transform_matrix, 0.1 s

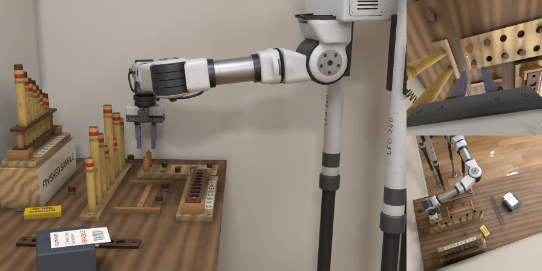R 594 -426 849, 0 -1 -100, -94 33 -1, 33. Base. Camera 898 1299 1308, -26 -93 -24, -96 27 -1
matrix: -0.335 -0.942 0.002 0.594 -0.942 0.335 -0.010 -0.426 0.008 -0.005 -1.000 0.849; gripper: 0.033
base: 0.000 0.000 0.000

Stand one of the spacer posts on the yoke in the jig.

matrix: -0.335 -0.942 0.003 0.595 -0.942 0.335 -0.010 -0.426 0.009 -0.006 -1.000 0.835
